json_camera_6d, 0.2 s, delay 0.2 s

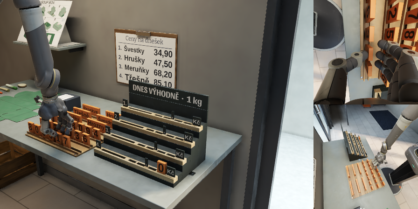R -447 124 1379, -7 82 57, 60 -42 68, 20, tips 0 -6 173, 30 37 178, 0 37 178, -30 37 178. Camera 1517, 0 -94 -34
{"arm": {"position": [-0.447, 0.124, 1.379], "rotation": [-0.797, -0.391, 0.460, 0.600, -0.424, 0.678], "gripper": 0.020, "thumb": [0.000, -0.006, 0.173], "index": [0.030, 0.037, 0.178], "middle": [0.000, 0.037, 0.178], "ring": [-0.030, 0.037, 0.178]}}

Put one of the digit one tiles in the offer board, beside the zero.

{"arm": {"position": [-0.448, 0.139, 1.383], "rotation": [-0.797, -0.391, 0.461, 0.600, -0.426, 0.677], "gripper": 0.020, "thumb": [0.000, -0.006, 0.173], "index": [0.030, 0.037, 0.178], "middle": [0.000, 0.037, 0.178], "ring": [-0.030, 0.037, 0.178]}}
